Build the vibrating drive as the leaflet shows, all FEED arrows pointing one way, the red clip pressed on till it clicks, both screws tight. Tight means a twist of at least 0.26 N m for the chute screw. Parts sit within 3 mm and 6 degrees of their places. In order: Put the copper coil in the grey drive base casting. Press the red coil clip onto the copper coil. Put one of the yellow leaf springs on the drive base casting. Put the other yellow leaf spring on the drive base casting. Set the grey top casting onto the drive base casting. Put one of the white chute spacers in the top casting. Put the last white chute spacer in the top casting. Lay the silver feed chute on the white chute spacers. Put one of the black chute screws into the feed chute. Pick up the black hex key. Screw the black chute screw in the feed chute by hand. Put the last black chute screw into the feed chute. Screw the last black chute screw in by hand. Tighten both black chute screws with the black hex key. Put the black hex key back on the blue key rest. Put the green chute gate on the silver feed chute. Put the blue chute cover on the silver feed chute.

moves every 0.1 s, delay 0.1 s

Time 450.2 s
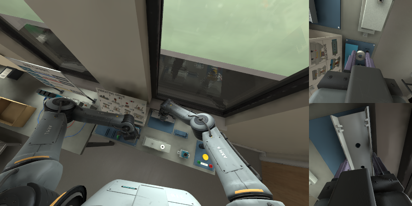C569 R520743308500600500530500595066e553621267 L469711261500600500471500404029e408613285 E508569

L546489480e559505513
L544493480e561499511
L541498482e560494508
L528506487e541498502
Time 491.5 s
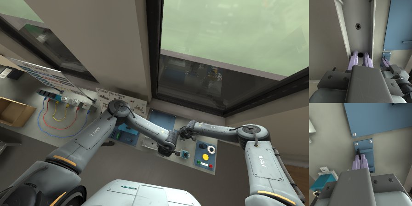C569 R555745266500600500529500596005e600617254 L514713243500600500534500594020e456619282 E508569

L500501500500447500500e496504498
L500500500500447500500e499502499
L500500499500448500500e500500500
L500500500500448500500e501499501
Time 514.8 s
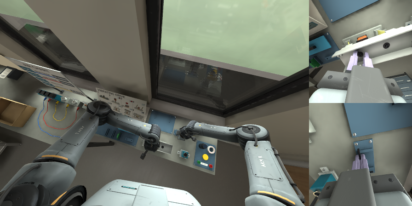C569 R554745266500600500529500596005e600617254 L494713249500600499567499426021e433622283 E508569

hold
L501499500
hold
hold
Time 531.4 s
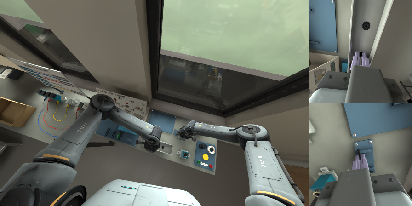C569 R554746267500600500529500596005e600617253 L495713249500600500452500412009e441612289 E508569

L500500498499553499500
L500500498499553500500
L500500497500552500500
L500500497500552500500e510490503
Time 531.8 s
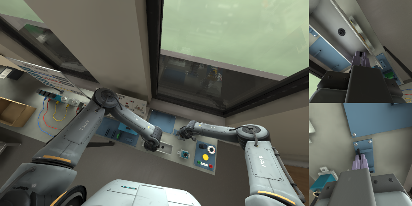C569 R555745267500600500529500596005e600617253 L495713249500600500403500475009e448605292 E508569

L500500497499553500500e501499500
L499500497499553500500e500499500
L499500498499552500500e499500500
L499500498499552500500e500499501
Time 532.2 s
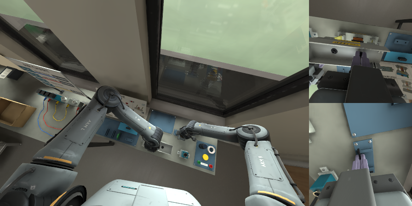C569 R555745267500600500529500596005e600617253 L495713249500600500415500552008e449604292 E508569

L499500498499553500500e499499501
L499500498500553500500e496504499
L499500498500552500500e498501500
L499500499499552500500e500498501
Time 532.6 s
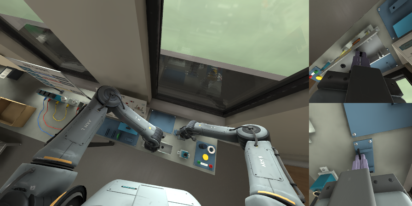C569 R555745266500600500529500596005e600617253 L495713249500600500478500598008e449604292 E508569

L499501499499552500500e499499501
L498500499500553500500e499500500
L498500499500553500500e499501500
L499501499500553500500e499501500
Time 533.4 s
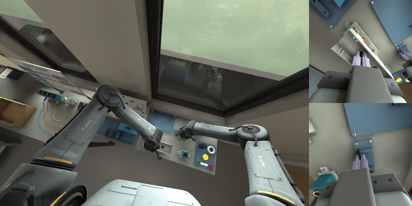C569 R555746266500600500529500596005e600617253 L495713248500600500597500525008e452601293 E508569

hold
L499500500500500500500
hold
L499500500500500500512
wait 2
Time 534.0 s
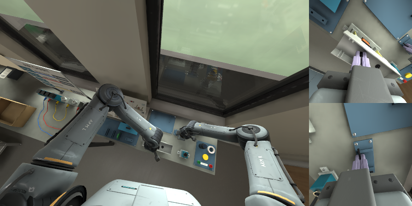C569 R555746266500600500529500596005e600617254 L495713248500600500598500521008e452601293 E508569

hold
hold
L501500500
hold
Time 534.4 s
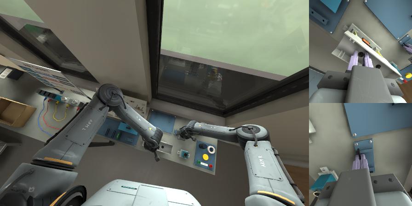C569 R555746266500600500529500596005e600617254 L494713248500600500598500521020e452601293 E508569

hold
L500500500500496500500
L500500500500478500500
L500500500500458500500
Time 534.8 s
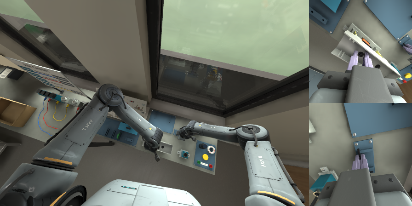C569 R555746266500600500529500596005e600617254 L495713248500600500596500528020e450602293 E508569

L500500499500449500500
L500501500500448500500
L500501500500448500500
L500500500500447500500
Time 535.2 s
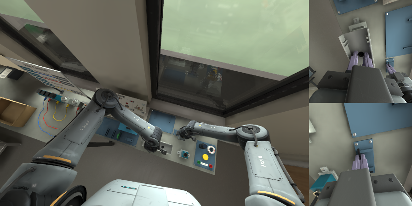C569 R555746266500600500529500596005e600617254 L495713248500600500550500586020e442610290 E508569

L500500500500447501500
L500500500500448501500
L500500500500448500500
L500500500500448500500
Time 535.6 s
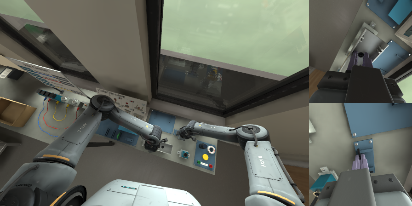C569 R555746266500600500529500596005e600617254 L495713248500600499472501596020e436618286 E508569

L500500500500448500500
L500500500501447500500e497506496
L499500500500447501500e502500500
L501500501500448501500e502499501
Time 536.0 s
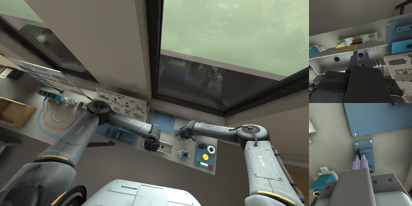C569 R554745266500600500529500596005e600617254 L495713248500600500411500546020e434621284 E508569

L500501500500448500500e500501499
L500500500500447500500e500500500
L500500500500447500500e501499501
L500500500500448501500e501501500
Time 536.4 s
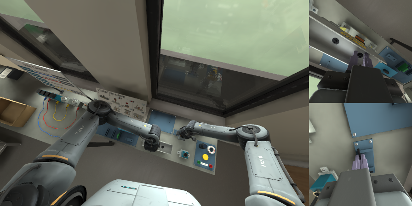C569 R554745266500600500529500596005e600617254 L495713248500600500405500468020e434621284 E508569

L500500500500448501500e500501499
L500500500500448500500e499501499
L500500500500447500500e501498502
L500500500500447500500e501499501
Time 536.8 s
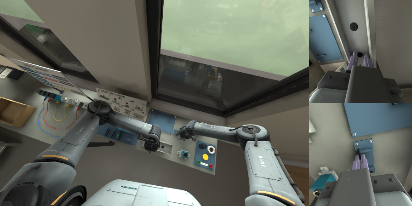C569 R555745266500600500529500596005e600617254 L495713248500600500457500410020e434621284 E508569

L501499500500447500500e501499500
L500500500500448500500e499502498
L500500500500448500500e500501500
L500500500499451500500
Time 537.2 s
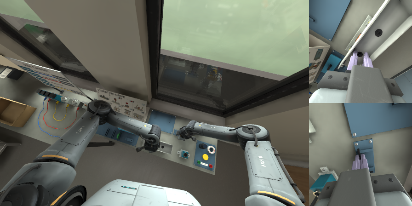C569 R555745266500600500529500596005e600617254 L495713248500600500535500406020e434622284 E508569

L500500500499470500500
L499501500500490501500
hold
L501500500500500500500
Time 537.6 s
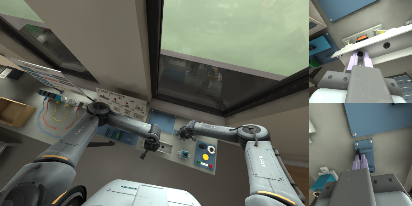C569 R554745266500600500529500596005e600617254 L495713248500600500567500426020e433623283 E508569

L500499500500500500480
hold
L500499500
hold
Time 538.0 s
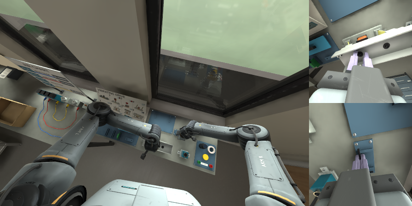C569 R555745266500600500529500596005e600617254 L495713248500600500567500426013e433623283 E508569

hold
hold
hold
hold
L500500500500504500500
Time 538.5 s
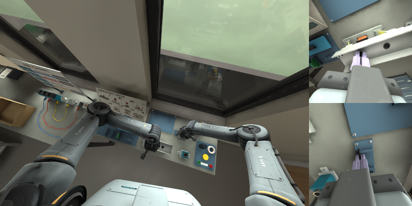C569 R554745266500600500529500596005e600617254 L495713248500600500567500426008e433623283 E508569

L500500500500522500500e504491506
L500500499500542499500
L500500499500551499500
L500500499500552500500e513484511
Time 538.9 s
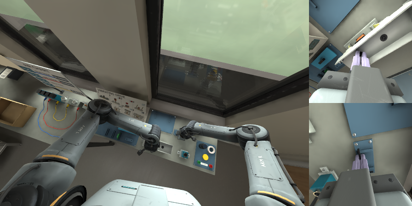C569 R554746267500600500529500596005e600617253 L495713249500600500519500402008e435619286 E508569

L500500499500552500500
L500500499499552500500
L500500499499553500500e515482509
L500500498500553500500
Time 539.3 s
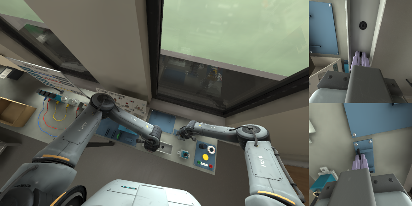C569 R554745266500600500529500596005e600617253 L495713249500600499443500418008e442611290 E508569

L500500498500553500500
L500499498500552500500
L500499498499552500500e511488504
L500500498499553500500e507491503
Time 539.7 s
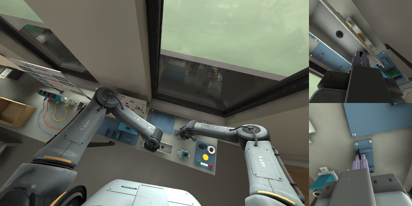C569 R555745266500600500529500596005e600617253 L495713249500600500401500484008e448605292 E508569

L499500498499553499500e501496501
L499500498499552499500e500499500
L499500498500552500500e500501500
L499500498500553500500e497504499
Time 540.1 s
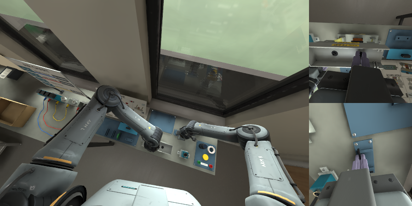C569 R555745266500600500529500596005e600617253 L495713249500600500420500560008e449603292 E508569

L499500499500553500500e498501500
L499500499499552500500e500499500
L499500499499552500500e499500500
L499500499500553500500e501498501
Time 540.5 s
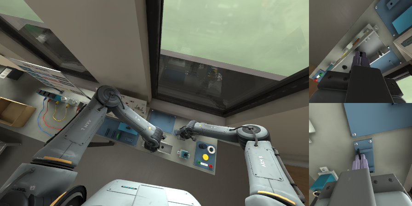C569 R555745266500600500529500596005e600617253 L495713249500600499488501599008e449604292 E508569

L499500499500553500500e500500500
L499499499500553500500e497502500
L500499499500553500500e500500500
L500500499499553500500e499500500
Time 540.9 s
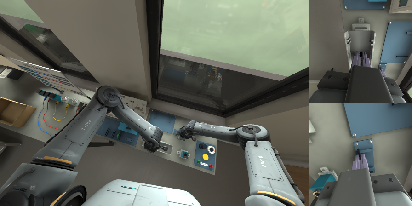C569 R554745266500600500529500596005e600617254 L495713249500600500564500577009e449604292 E508569

L500500499499552500500
L499500500500549500500
L499500500500531500500
L499499499499511500500
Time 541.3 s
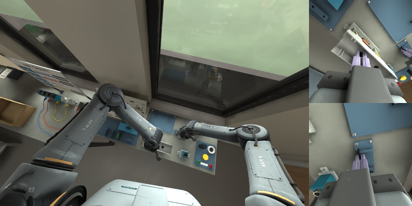C569 R555745266500600500529500596005e600617254 L495713249500600500597500522009e453600293 E508569

hold
hold
L500500500500500500515
hold
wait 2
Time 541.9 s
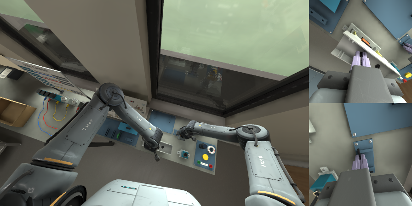C569 R555745266500600500529500596005e600617254 L495713248500600499598500521014e453600293 E508569

hold
L500500500
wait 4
L500498500
L500490500
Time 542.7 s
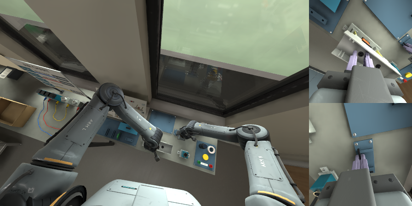C569 R554745266500600500529500596005e600617254 L495713248500600499598500521024e453599293 E508569

L500481500500498500500
L500476501500488500500
R500498500 L500473501500476501500
R499488500 L500471500500463501500
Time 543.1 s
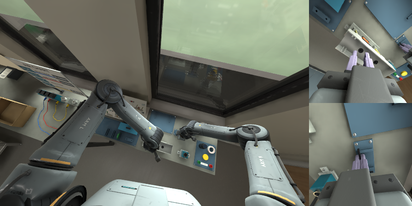C569 R555745266500600500529500596005e600617254 L495704249500600499594500533024e451595295 E508569

R498477500 L501469501500454500500
R494465499e511481505 L502471504500451500500
R488457498500501501500e512477506 L502475505500451500500
R485463498499506505500 L502483504501451500500e501489503
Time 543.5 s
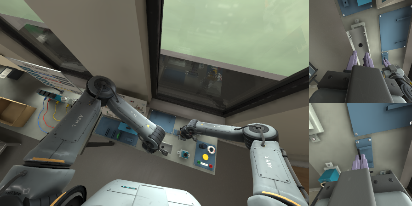C569 R552733266500600500530500595005e605609255 L495691249501600500552500585024e446592297 E508569

R484472497497513510500 L501489503502450500500e507490501
R484479496496518514500 L501493504504450500500e514486501
R484482498496521517500 L501494503504451501500e522482499
R485483498496522518500 L500495503504451502500e521484499
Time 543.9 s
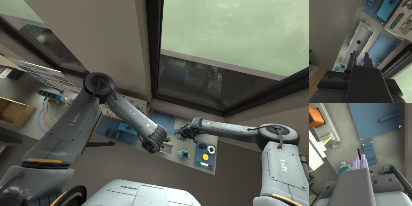C569 R545721265483599498549510587005e614605248 L495686251500600504479496598024e452586297 E508569

R484482498496522518500 L500496504503451502500e522482496
R483482499496522518500 L499496503503451503500e519484497
R483481500496521518500 L499496503503451504500e515486498
R482480499496521518500 L500496502502451504500e507493499
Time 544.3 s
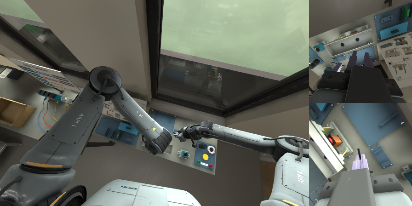C569 R538713265457590503569531565005e623604237 L495684252492599506418490557024e459579296 E508569

R481480499496522518500 L500497503501450504500e503491500
R480480499496522518500 L500497502500451504500
R481480500496522517500 L501497502500451504500e490503503
R482481500496522517500 L501498501499451504500
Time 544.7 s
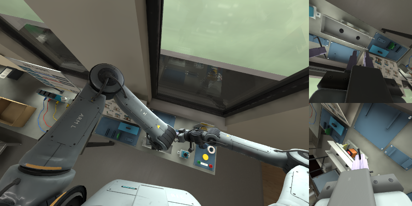C569 R530704264438577515575554538005e628605226 L495683253484599498402484486024e458578297 E508569

R483481501496521518500 L501498501498451504500
R484482501496521518500 L502498501497451503500
R485483501496522517500 L503499502496452503500
R486485500496522517500 L503499502496451502500e467514502
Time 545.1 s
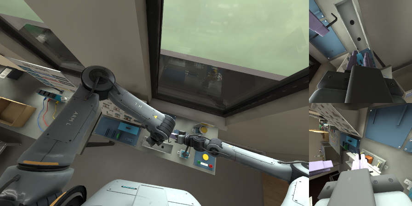C569 R522696265427560533566574510005e629609217 L496682254486597482440478424024e446584299 E508569

R488486501497522517500 L504499502496451501500
R488487502497522518500 L504499503496451501500
R489488502496522518500e490522488 L505499503496451500500e460514497
R490489501496521516500e487523490 L506498504496453499500e458518493
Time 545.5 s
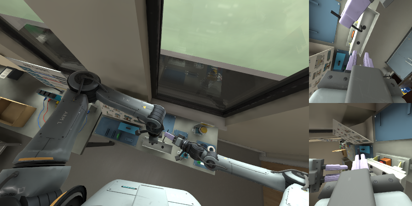C569 R517690265428543555543589486005e626617210 L498681255502596471508471405024e430591298 E508569

R489491500497518514500 L505498505496456498500
R485498498499511509500 L504499503497465498500
R484505498500504503500 L503500503498476499500
R491505499 L502500502499488499500
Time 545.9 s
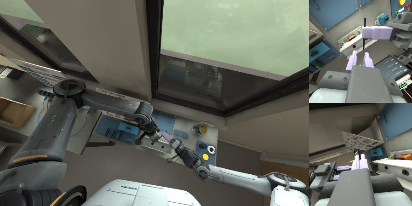C569 R511687265435534568523594476005e619626207 L500681257521594474560466427024e416597295 E508569

R497502500
hold
L500500500500500500500
hold
